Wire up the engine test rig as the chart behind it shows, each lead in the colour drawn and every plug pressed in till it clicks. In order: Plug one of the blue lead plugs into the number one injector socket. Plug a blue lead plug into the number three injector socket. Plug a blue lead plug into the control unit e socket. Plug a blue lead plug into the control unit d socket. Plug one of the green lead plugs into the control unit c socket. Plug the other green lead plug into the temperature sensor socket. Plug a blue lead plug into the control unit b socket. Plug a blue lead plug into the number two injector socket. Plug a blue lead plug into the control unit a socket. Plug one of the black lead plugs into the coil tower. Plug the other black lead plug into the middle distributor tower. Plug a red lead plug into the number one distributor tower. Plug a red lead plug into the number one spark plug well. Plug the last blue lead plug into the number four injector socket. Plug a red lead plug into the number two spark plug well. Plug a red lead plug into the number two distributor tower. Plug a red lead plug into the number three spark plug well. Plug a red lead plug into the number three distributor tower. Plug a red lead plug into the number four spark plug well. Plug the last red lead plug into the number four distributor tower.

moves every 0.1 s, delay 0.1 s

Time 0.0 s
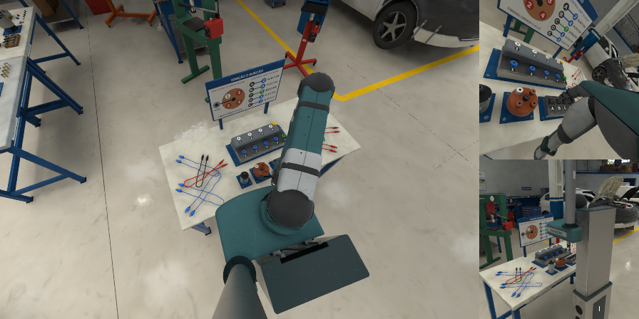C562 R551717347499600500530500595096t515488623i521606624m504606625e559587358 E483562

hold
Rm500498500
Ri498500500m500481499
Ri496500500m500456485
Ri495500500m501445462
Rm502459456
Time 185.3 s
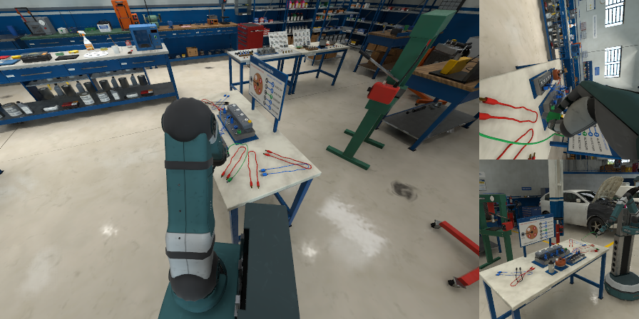C545 R485653423545577546446483582005t515533624i515561625m507545562e478544326 E415545

hold
hold
hold
B503500498
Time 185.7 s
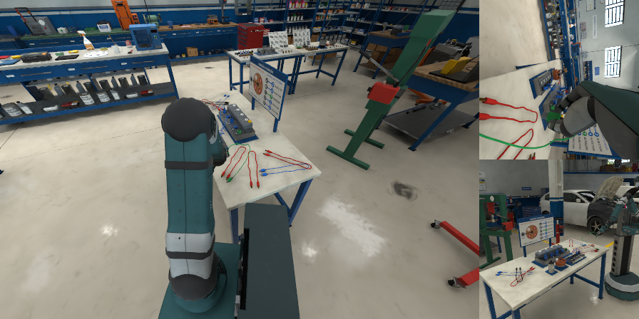C545 R485653423545577546446483582005t515533624i515561625m507545562e478544326 E415545

B507500495
B511500492
B514500489
B518500487
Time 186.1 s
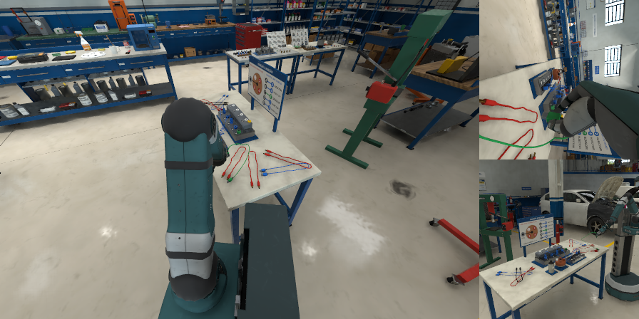C545 R485653423545577546446482582005t515533624i515561625m507545562e478544326 E415545

B521500484
B525500482
B528499479
R501500500 B532499476
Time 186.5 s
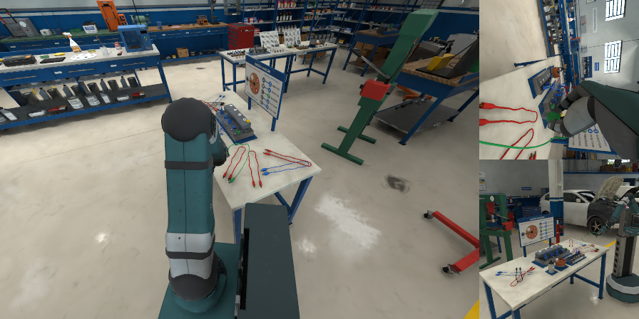C545 R485653423545577546446482582005t515533624i515561625m507545562e478544326 E415545

B535499475
B538499474
B541499471
B545499468
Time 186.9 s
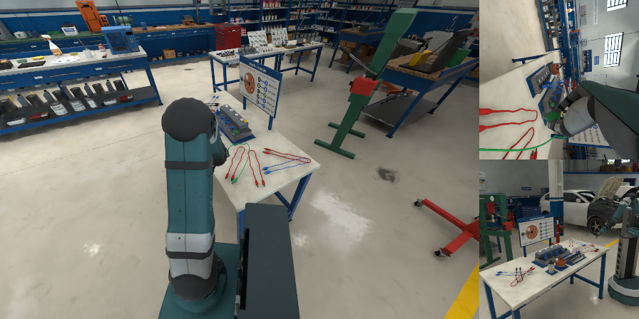C545 R485653423545577546446483582005t515533624i515561625m507545562e480544326 E415545

B548498465
B551498463
B553498462
B556498461
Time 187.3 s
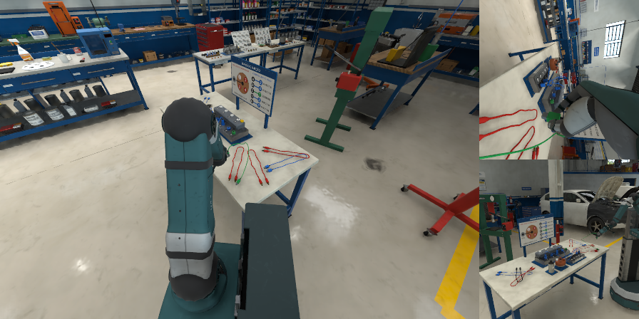C545 R485653423545577546446482582005t515533624i515561625m507545562e480544326 E415545

B559498457
B561497456
B564497454
B566497454
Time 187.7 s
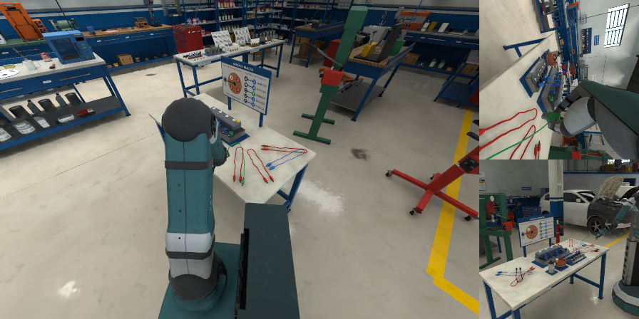C545 R485653423545577546446482582005t515533624i515561625m507545562e478544326 E415545

B568497453
B570497450
B572496448
B574496447
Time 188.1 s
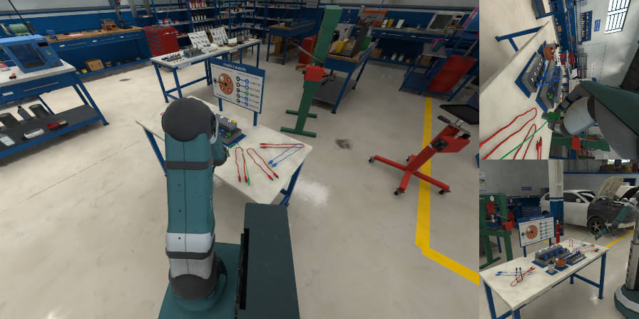C545 R485653423545577546446482582005t515533624i515561625m507545562e481544326 E415545

R500500500 B575496447
B576496447
B577496444
B578496444
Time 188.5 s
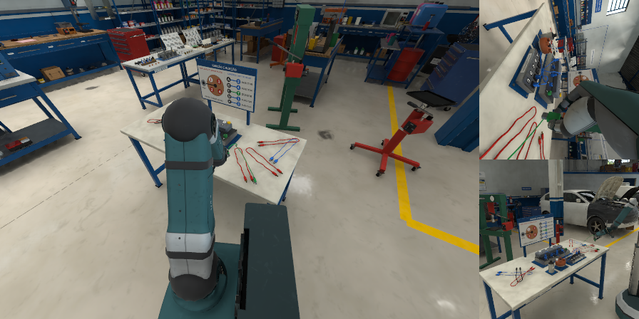C545 R486653423545577546446482582005t515533624i515561625m507545562e478544326 E415545

B579495444
B580495442
B581495443
B581496444
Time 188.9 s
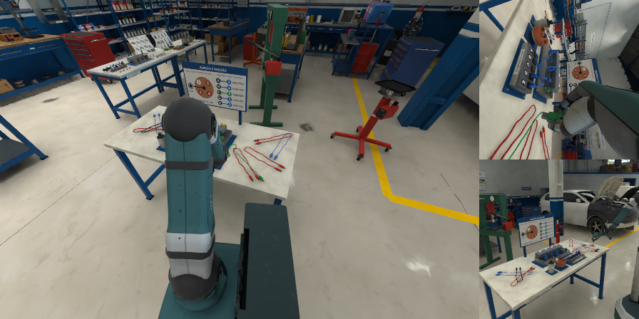C545 R486653423545577546446483582005t515533624i515561625m507545562e478544326 E415545

B581495443
B581495442
B582495442
B581496444
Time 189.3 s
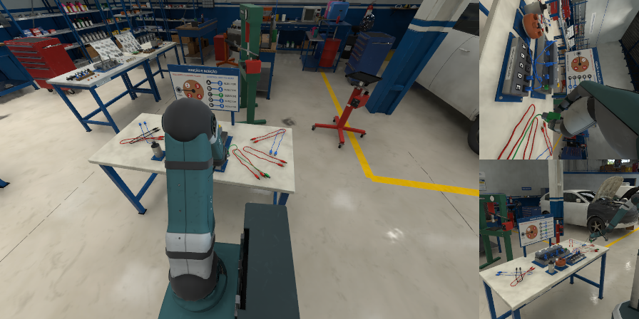C545 R486653423545577546446482582005t515533624i515561625m507545562e481544326 E415545

B580495443
B580495443
B579495445
B578496447
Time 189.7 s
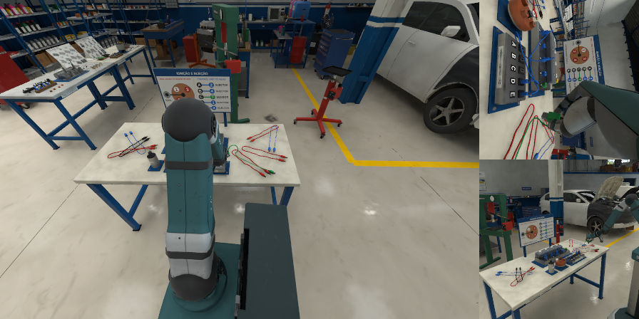C545 R486653423545577546446482582005t515533624i515561625m507545562e481544326 E415545

B577496447
B576496447
B575496448
Rt502513496 B573496450
